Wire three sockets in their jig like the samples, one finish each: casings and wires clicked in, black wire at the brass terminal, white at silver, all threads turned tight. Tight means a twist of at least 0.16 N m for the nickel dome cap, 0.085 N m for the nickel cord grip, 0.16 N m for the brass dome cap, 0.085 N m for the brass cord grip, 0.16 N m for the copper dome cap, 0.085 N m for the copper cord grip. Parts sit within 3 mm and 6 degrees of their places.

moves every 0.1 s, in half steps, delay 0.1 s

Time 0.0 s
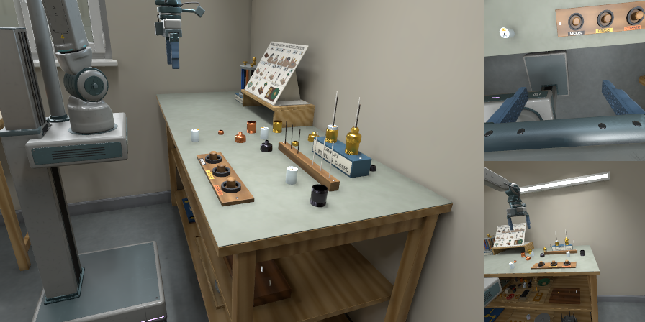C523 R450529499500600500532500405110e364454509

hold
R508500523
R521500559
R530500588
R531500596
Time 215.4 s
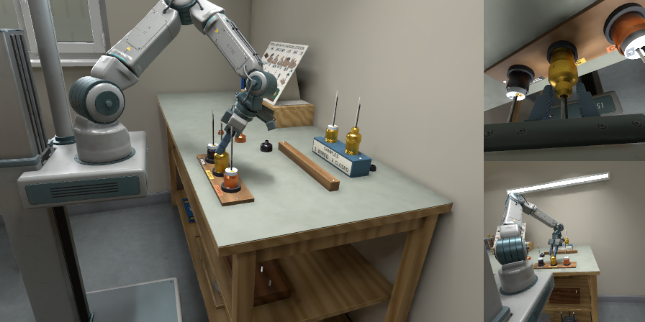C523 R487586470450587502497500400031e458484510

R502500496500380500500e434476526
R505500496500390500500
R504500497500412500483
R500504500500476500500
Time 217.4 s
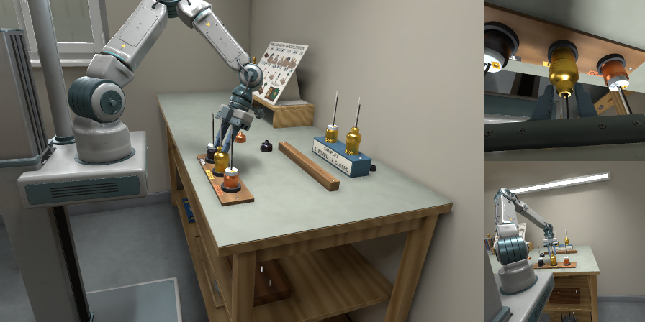C523 R488586470465587465571500430030e445479515

hold
R501502498500498500500
hold
hold
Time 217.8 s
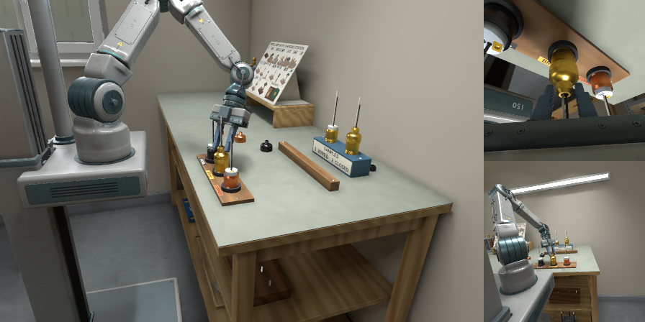C523 R488586469475587457587500451030e440476515

R498504499500534500483e521518507
R497508501500570500500
R499508502500598500500
R495510504500614500500e572536489
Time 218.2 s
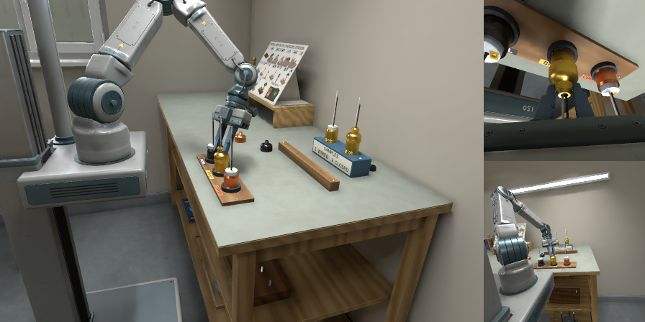C523 R488586469470587460579500439025e444479516

R497510505500622500500e570534483
R497510505500622500500e562526474
R500510504500616500500e548516469
R500510504500596500500e535508473
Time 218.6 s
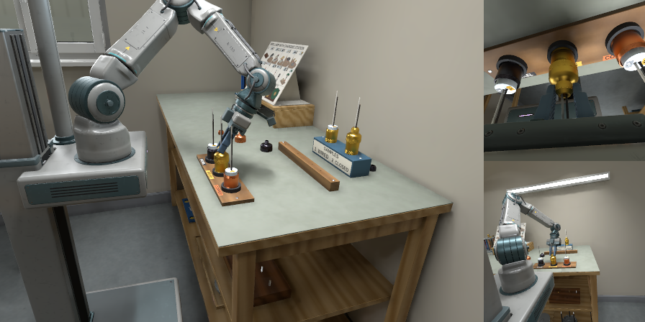C523 R488586470450587499502500400024e457484511

R500506500500528500500e510504494
R499502497498456499510
R498500495498404499506
R498498495500384500500e452486531
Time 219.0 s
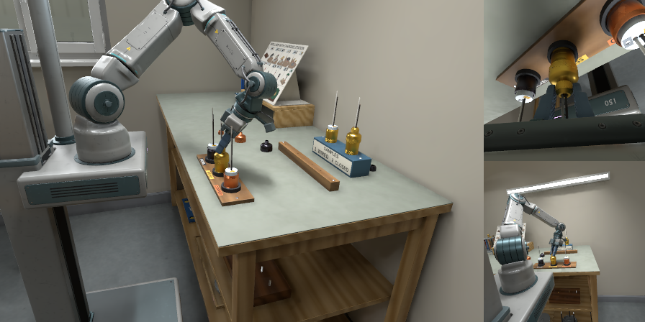C523 R488586471452587511478500403030e460485509

R501496494501378498500
R502498496499380497500e430472526
R505500496498388499500
R504500497498410499483
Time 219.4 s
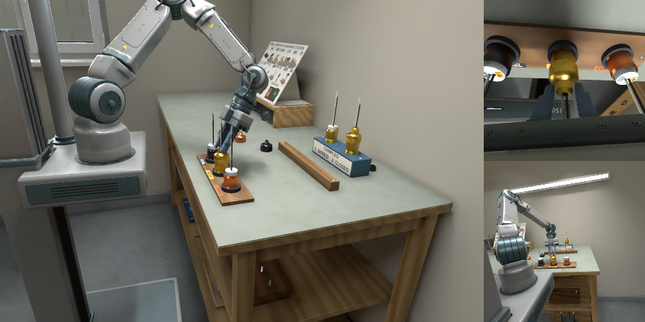C523 R488586470459587472556500417030e448480515

R503504499500474500500
R499508502500544500500e531520505
R496510503500596500500e563538502
R497510505500616500500e574540489
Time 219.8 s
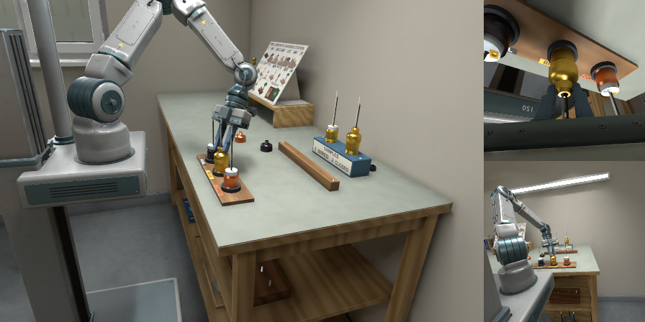C523 R488586469467587462575500434024e444478516

R497512505502624501500e573534478
R499512506500624500500e563526470
R500512504500620500500e551516468
R503510504500600500500e535510473
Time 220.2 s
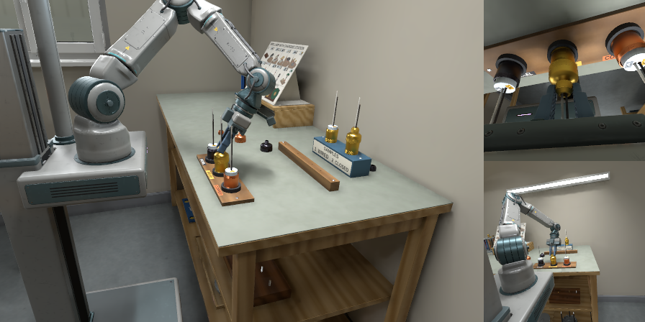C523 R488586470450587498504500400024e457484511

R502506501500532500500e510504494
R499502497498458499510
R500500496498406499507
R501498494498388499500e454486532
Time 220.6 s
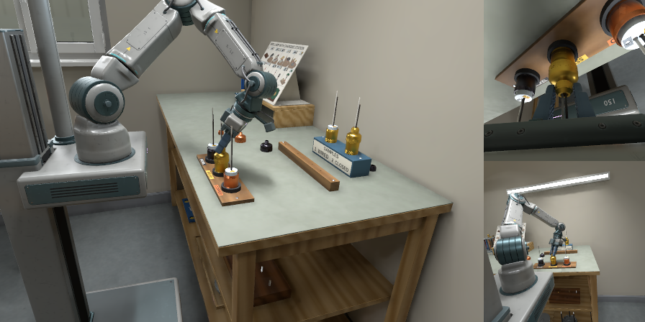C523 R488586471451587511479500402034e459484509

R503496495501380498500
R502498496500380500500e432474525
R504500497500390500500
R502502496498412499483
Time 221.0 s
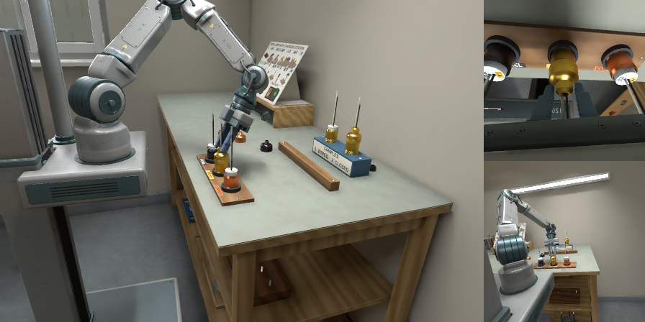C523 R488586470459587472557500418031e449480514

R501504498500476500500e484494505
R497508501500544500500
R496510503500594500500
R495510504500616500500e574538489
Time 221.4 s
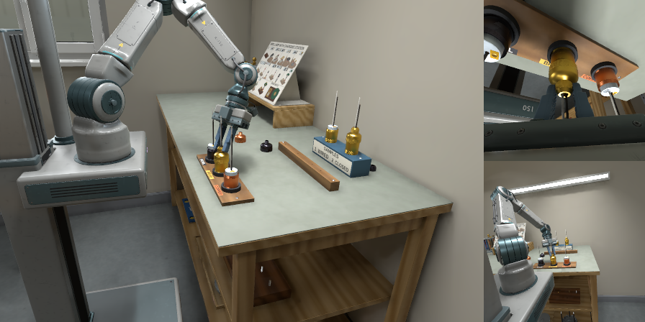C523 R488586469467587463575500433024e444478516

R497512505500624500500e573536482
R497512505500626500500e564528473
R500512504500620500500e551518468
R500510504500600500500e536512474
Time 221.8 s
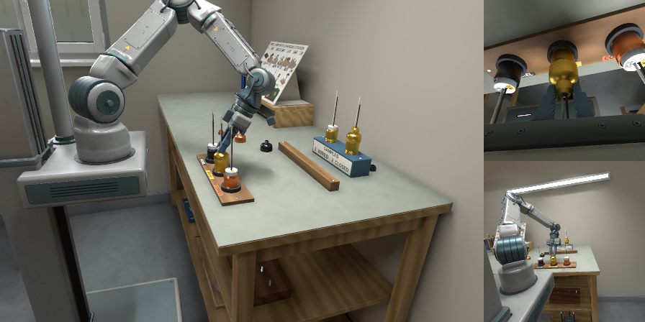C523 R488586470451587498504500400024e457484512

R500506500499532502500
R499502497498458499510
R498500495498406499507e467496528
R500498496500386500500
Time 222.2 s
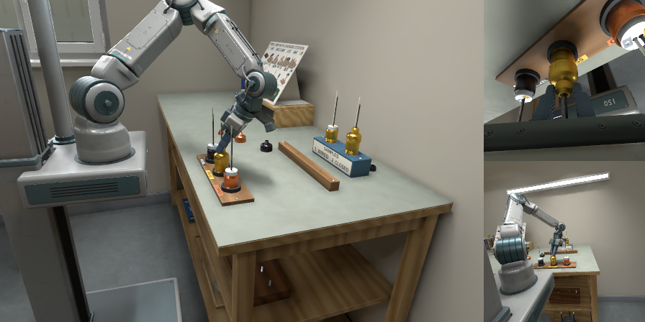C523 R488586471452587511479500402034e459484509

R502496496498380499500
R503498495498382499500e430472524
R503500495500390500500
R504502497500410500483
